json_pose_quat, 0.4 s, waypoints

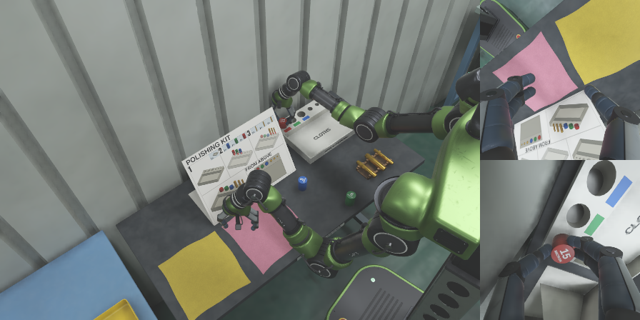R 774 -226 932, -6 5 -100, -94 -35 4, 25, tips 0 -19 144, 12 19 145, -12 26 147. L 525 341 1062, 0 0 -100, 77 64 0, 76, tips 0 47 146, 12 -46 147, -12 -46 147. Base. Camera -19 817 2321, 45 -43 -78, -76 -65 -8
{"right": {"position": [0.774, -0.226, 0.932], "rotation": [0.004, -0.820, 0.571, 0.037], "gripper": 0.025, "thumb": [0.000, -0.019, 0.144], "index": [0.012, 0.019, 0.145], "middle": [-0.012, 0.026, 0.147]}, "left": {"position": [0.525, 0.341, 1.062], "rotation": [0.001, -0.425, -0.905, 0.000], "gripper": 0.076, "thumb": [0.000, 0.047, 0.146], "index": [0.012, -0.046, 0.147], "middle": [-0.012, -0.046, 0.147]}, "base": [0.000, 0.000, 0.000]}

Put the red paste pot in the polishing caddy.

{"right": {"position": [0.774, -0.225, 0.921], "gripper": 0.009, "thumb": [0.000, -0.001, 0.137], "index": [0.012, 0.010, 0.142], "middle": [-0.012, 0.004, 0.139]}, "left": {"rotation": [0.000, -0.425, -0.905, -0.001]}}
